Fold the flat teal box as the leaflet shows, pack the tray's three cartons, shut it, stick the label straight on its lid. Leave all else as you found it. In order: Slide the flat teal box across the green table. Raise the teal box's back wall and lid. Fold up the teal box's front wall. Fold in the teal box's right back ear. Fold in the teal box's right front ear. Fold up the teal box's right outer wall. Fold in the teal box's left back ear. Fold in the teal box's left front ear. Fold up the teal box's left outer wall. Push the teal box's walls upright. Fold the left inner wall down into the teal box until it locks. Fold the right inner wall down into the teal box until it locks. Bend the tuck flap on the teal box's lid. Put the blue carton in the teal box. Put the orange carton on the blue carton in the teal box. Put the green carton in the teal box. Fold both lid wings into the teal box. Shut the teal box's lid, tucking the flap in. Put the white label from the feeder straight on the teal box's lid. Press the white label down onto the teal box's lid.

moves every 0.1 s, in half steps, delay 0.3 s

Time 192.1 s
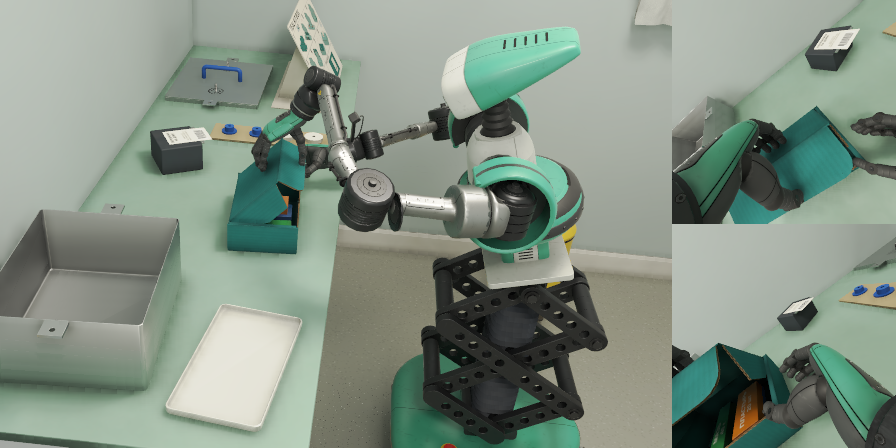C532 R488730677441533426422501562049t522515625i521579626m504579625r487580621l473582610e595725756 L485709647510600500600490499072t514497624i521411625m504410625r487410621l473409608e527686569

Rt474499497 L488526502500500508500t501497500r500502500l500502501
R498518502t474499496 L484526501t501492501i500503500m500502500r500505500l500505501
Rt474498496 L482526500
Rt473498496 L480526500499500496500l500502500
L480526500l499498499
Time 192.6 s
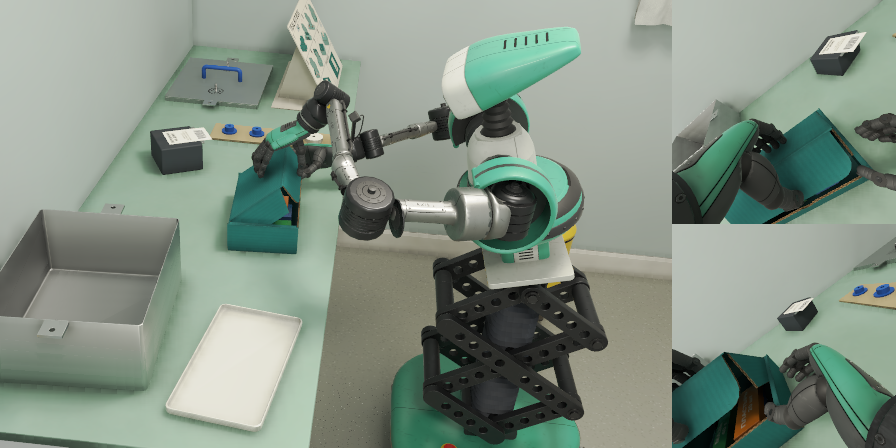C532 R488730677441533426422501562049t520515624i521579626m504579625r487580621l473582610e594725757 L483714648499600500600501501072t514498624i521410626m504410625r487412621l473411609e527689567

Rt472498496 L486530501500500500500t501494500m500502500e500506498
L494532501499500506500
L502532500501498512500
L506534501501498512500
L506534501
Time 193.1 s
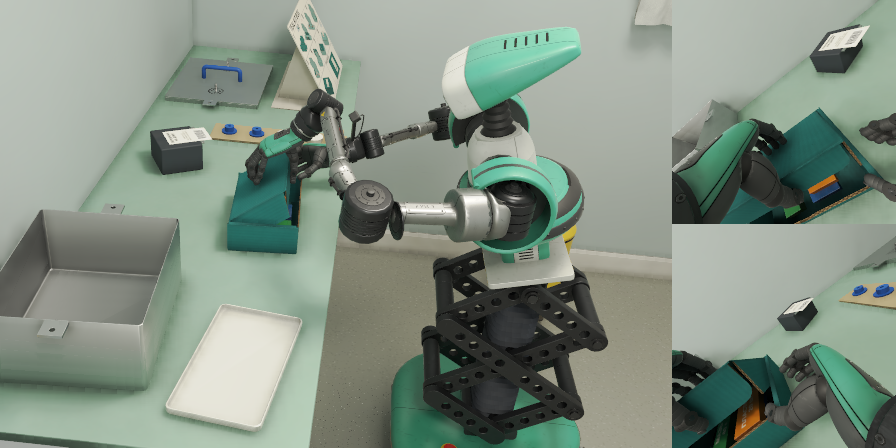C532 R488729677441532426422502562050t519514624i521579626m504579625r487580621l473582610e594725757 L480719648497600500600503500069t514496625i521412626m504411624r487415621l473417611e527690567

L504530501499500494500m500502501
L502524500r500501500
L498522500500500490500
Lt500492500
Lt500490500i500504500
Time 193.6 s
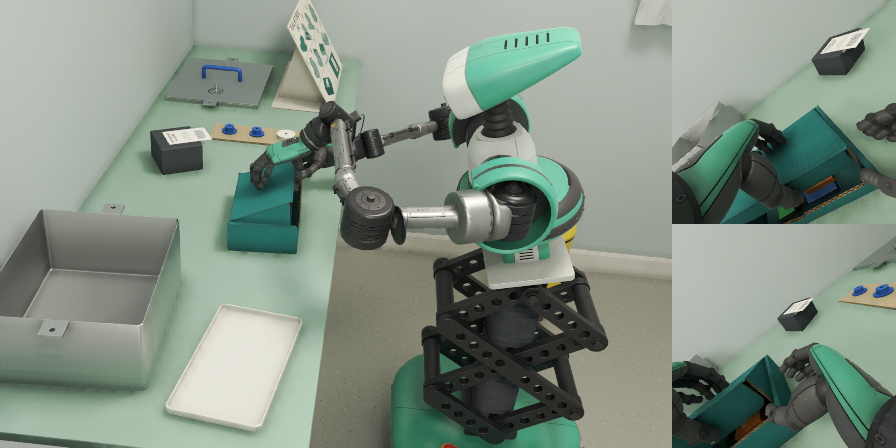C532 R489729677441532426422502563050t518514624i521579626m504579625r487580621l473582610e594725757 L482723648489599500599511501072t515497625i521410626m504409624r487414621l473417611e528692565

Rt476498497i500499500l500501500 Li500505500m500505501
R498512511t491505500i500495500m500494500r500494500l500496500 L498518500t500492501i500502501m500503502r501499501l499495498
R504494520t495510500m500490500r500490500l500490500 L504520499t500502501i500496501m500496502r500491501l499488496
R512480545509500502500t496510500i500494500m500495500r500495500 L510520498t500511500i500488500m500490501r500485500l499486495
R519472570511498506500t498498500i500494500m500495500r500495500l500497499 L511518496500500490500t500512499i500491500m500489501r500486499l500487495
R506474566517494513500t501505499i500494499l500498500 L513512495t500509498i500491498m500490500r500489499
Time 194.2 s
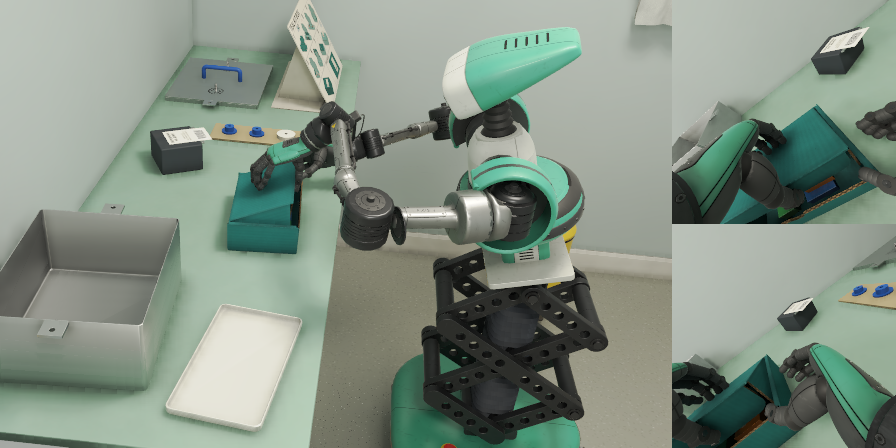C532 R489729677441533426422502563047t518515625i521577626m504576625r487577621l473580610e595723758 L482723648489599500599511501073t515497625i521410626m504408624r487413622l473416611e528693565

R480484549526492517500t502517496i500489498m501494499 L515510495t500504499i500494498m500494500l499493497
R457492540530492518500t500503500i500498500m500499500 L515510495l499494497
R451496539531492520500t501509498i500495499m500497499 L515510495499500494500
R453496539531492520500t499494502i500505501m500502501 L515510495m500503501
R455496538533492520500 L516512497499500496500i499502501m500505502
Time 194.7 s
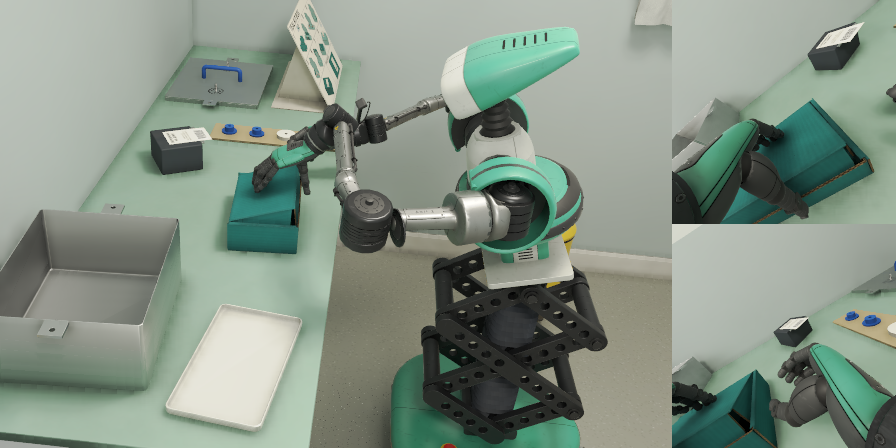C532 R489724692441539430420485558021t516530623i521565624m504568625r487570621l473572610e602707764 L486725647492600500600508501096t515511623i521394624m504391624r487395621l473400605e528694564

R453494539533494520500 L514516497500500498500i499503501m500507502
R453496537531494520500i500501500m500501500 L509520496500500500500i499504501m499509502
R453496537531492520500 L505522497500500500500i499504502m499510502
R453496539531492520500 L504524499500500500500i500504501m499510502e501504496
R453494539531492520500 L504522499i500504501m499511502
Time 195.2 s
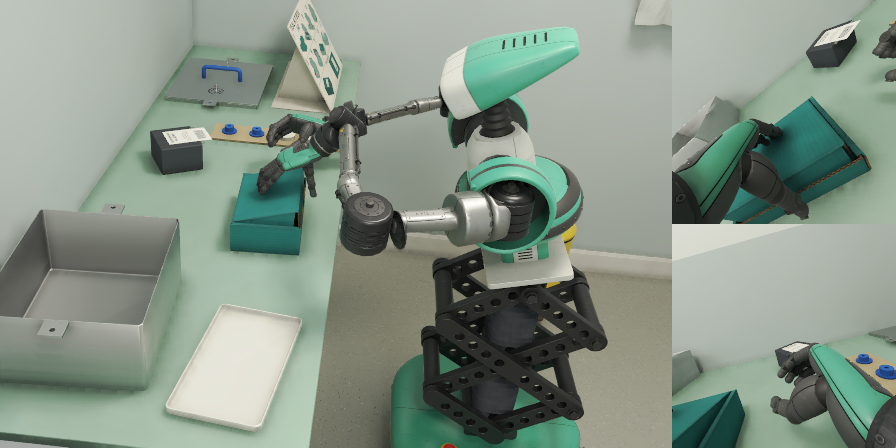C532 R476723703438548438422455544029t515525625i521569625m504569626r487570621l473571610e598711762 L489726646491600500600509500096t515511623i521393624m505389624r487394621l472397603e528695562

R453496537531492520500 L504516499500500498500m499511502
R453494539533492520500 L502512500m500510501
R455496538533494520500 Li501497499m500510501
R455496538531494520500 Li501495499
R453496537531492520500 Li501494498
